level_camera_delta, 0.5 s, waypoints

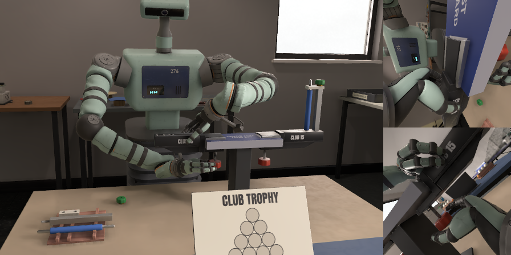R 74 363 1101, 98 -14 -11, -13 -14 -98, 57, tips 13 6 105, 17 76 105, 4 74 105. L -8 278 1086, -65 75 -12, 18 0 -98, 34, tips 12 -12 104, 17 -59 105, 2 -59 105. Base. Camera 498, 0 22 98, 100 -2 0

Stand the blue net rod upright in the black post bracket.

R494500500500500500496t500500500i500496500m499499500 L501499500500500500485t502465489i500521492m501511496 B500500500
